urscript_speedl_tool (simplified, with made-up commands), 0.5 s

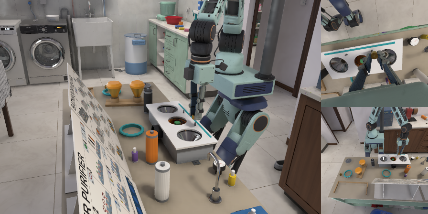R 133 412 875, -1 100 0, 40 0 -92, 23. Base. Camera 1361, 1 41 91, 100 -2 0

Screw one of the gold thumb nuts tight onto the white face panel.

speedl(in_tool([0.011, -0.016, 0.020, -0.01, 0.00, -0.17]), a=5)
rq_move(233)
set_base([0.000, 0.000, 0.000])
